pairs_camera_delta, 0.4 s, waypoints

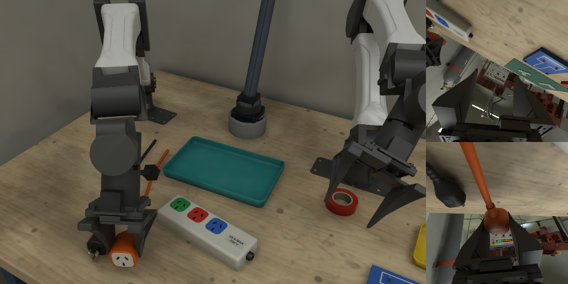R -140 174 636, -4 100 7, 100 4 -6, 42. L 224 109 639, -54 84 -12, 84 51 -18, 75. Camera 566, 0 -82 -57

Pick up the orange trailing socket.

R: position x=-1 y=+33 z=+23 rotation rx=-0.4 ry=+0.2 rz=+0.2 grip=-10 | L: position x=+0 y=+0 z=+0
